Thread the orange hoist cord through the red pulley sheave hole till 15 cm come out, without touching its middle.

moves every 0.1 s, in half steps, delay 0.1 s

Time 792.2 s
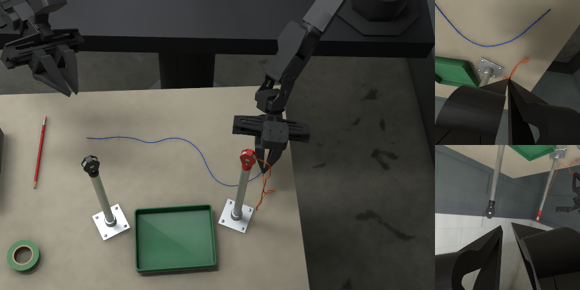C563 R449724384559509420571541557014 L536777372491582444599504490002

L484424575514494502500
L483434585517494503500
L480440589517494503500
L479450591517494503500
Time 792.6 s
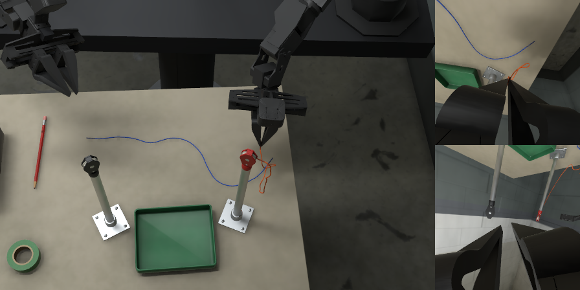C563 R449724384559509420571541557014 L534771385494588453600504494002

L479462591517494503500
L480474593517494503500
L480482593517494503500
L479488591517492503500
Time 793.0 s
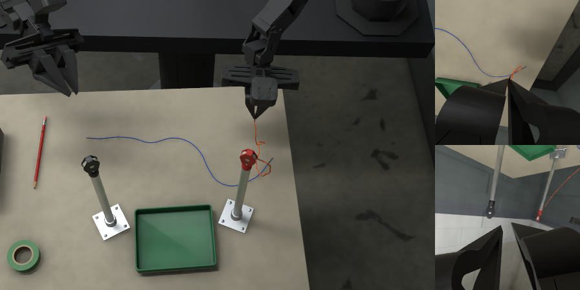C563 R449724384559509420571541557014 L532771399497593464600503498002

L478492590517492503500
L482490579514494502500
L484488566511496504500
L490484546506498504500
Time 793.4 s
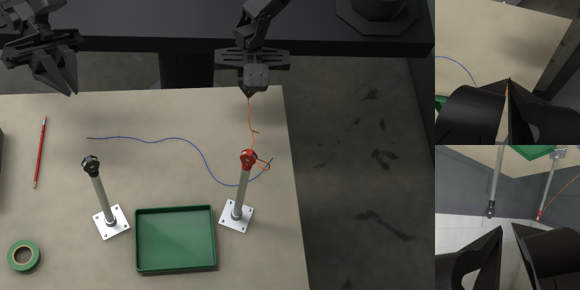C563 R449724384559509420571541557014 L529774413500596473600501502002

L493482530503498505500
L495478516500498504500
hold
hold
